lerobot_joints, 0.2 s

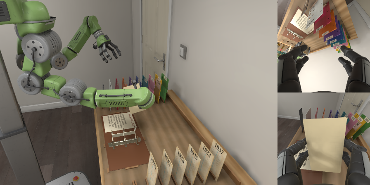R joints 40 -25 86 33 114 -138 38, 468 -250 183, 32 82 -48, 95 -29 13, 74, tips 18 -48 147, 18 42 146, -18 43 147, -18 -44 147. L joints -2 -15 83 69 156 148 -7, 506 41 335, 26 -56 -79, 88 47 -5, 90, tips 18 53 147, 18 -53 147, -18 -53 147, -18 52 147. Torso joints 799. Base. Camera -48 -1060 719, 50 73 -46, 82 -57 -1
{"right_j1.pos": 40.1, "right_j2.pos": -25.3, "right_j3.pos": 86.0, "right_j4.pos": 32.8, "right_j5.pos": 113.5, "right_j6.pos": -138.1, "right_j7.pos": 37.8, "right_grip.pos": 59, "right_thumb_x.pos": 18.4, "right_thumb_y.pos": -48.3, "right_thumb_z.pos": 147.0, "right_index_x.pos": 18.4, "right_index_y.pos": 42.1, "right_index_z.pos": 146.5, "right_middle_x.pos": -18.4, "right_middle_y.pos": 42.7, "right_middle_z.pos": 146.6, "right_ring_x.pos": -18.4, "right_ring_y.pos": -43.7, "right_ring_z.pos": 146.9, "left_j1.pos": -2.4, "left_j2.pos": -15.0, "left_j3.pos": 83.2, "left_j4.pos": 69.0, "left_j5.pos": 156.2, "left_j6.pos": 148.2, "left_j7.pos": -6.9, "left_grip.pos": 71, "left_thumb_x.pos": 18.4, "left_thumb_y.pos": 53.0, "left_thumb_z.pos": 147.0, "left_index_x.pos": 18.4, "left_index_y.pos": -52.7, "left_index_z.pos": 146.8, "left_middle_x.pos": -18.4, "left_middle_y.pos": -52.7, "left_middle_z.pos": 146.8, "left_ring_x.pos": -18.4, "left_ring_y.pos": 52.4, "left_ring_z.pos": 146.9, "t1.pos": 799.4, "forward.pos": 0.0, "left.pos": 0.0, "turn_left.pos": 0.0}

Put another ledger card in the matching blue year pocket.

{"right_j1.pos": 36.5, "right_j2.pos": -26.4, "right_j3.pos": 85.6, "right_j4.pos": 30.6, "right_j5.pos": 122.2, "right_j6.pos": -137.9, "right_j7.pos": 39.5, "right_grip.pos": 47, "right_thumb_x.pos": 18.4, "right_thumb_y.pos": -46.4, "right_thumb_z.pos": 147.0, "right_index_x.pos": 18.4, "right_index_y.pos": 39.1, "right_index_z.pos": 146.5, "right_middle_x.pos": -18.4, "right_middle_y.pos": 40.0, "right_middle_z.pos": 146.7, "right_ring_x.pos": -18.4, "right_ring_y.pos": -41.1, "right_ring_z.pos": 146.8, "left_j1.pos": -5.9, "left_j2.pos": -13.8, "left_j3.pos": 82.4, "left_j4.pos": 68.7, "left_j5.pos": 160.3, "left_j6.pos": 148.6, "left_j7.pos": -9.7, "left_grip.pos": 71, "left_thumb_x.pos": 18.4, "left_thumb_y.pos": 53.1, "left_thumb_z.pos": 147.1, "left_index_x.pos": 18.4, "left_index_y.pos": -53.0, "left_index_z.pos": 146.8, "left_middle_x.pos": -18.4, "left_middle_y.pos": -53.0, "left_middle_z.pos": 146.8, "left_ring_x.pos": -18.4, "left_ring_y.pos": 52.3, "left_ring_z.pos": 146.7, "t1.pos": 800.6, "forward.pos": 0.0, "left.pos": -0.1, "turn_left.pos": 0.0}
